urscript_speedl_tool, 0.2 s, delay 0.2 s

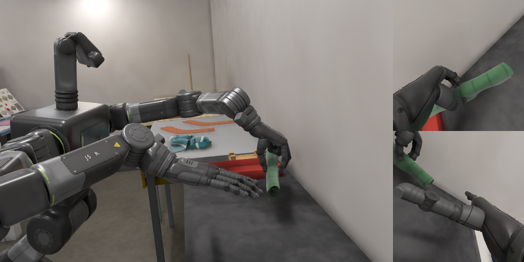R 15 326 628, 30 95 -3, 95 -30 -12, 96, tips 122 2 29, 26 144 97, 5 145 109, -17 138 105, -40 123 85. L 197 342 879, 0 100 0, -99 0 16, 23, tips 15 -24 125, 26 -61 126, 8 -62 126, -10 -43 56, -22 -42 51. Base. Camera 1269, -2 24 97, 100 9 0

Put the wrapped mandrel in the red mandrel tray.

speedl(in_tool([0.002, 0.001, 0.000, 0.00, 0.00, 0.00]), a=5) # right
rq_move(0) # right
set_thumb([0.000, 0.000, 0.000]) # right
set_index([0.000, 0.000, 0.000]) # right
set_middle([0.000, 0.000, 0.000]) # right
set_ring([0.000, 0.000, 0.000]) # right
set_little([0.000, 0.000, 0.000]) # right
speedl(in_tool([-0.108, 0.096, 0.001, -0.01, 0.00, 0.85]), a=5) # left
rq_move(234) # left
set_thumb([0.000, 0.000, 0.000]) # left
set_index([0.000, 0.000, 0.000]) # left
set_middle([0.000, 0.000, 0.000]) # left
set_ring([0.000, 0.000, 0.000]) # left
set_little([0.000, 0.000, 0.000]) # left
set_base([0.000, 0.000, 0.00])
